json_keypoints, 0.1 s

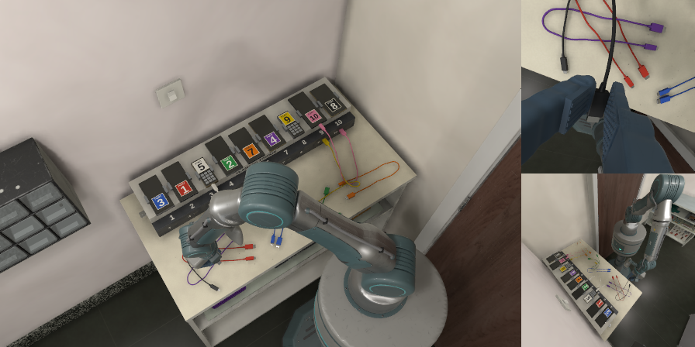R 387 311 998, 11 -18 -98, 16 -97 19, 14. Base. Camera -120 429 2403, 42 -24 -88, -55 -84 -3
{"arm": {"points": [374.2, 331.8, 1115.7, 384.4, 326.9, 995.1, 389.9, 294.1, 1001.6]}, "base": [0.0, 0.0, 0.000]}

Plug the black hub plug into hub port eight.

{"arm": {"points": [373.8, 338.4, 1173.8, 382.5, 329.3, 1053.6, 384.3, 302.0, 1059.0]}}
